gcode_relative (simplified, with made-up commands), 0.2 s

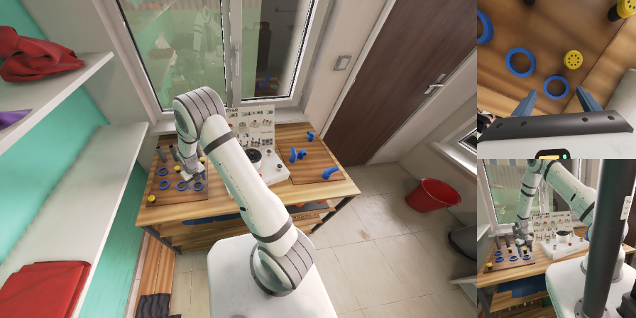R 510 262 52, 1 0 -100, 50 -87 0, 79. Base. Head -12 49. Camera 0 134 790, 65 -13 -75, -20 -98 0

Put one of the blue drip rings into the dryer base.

G91 G1 X0.1 Y0.1 Z-4.6
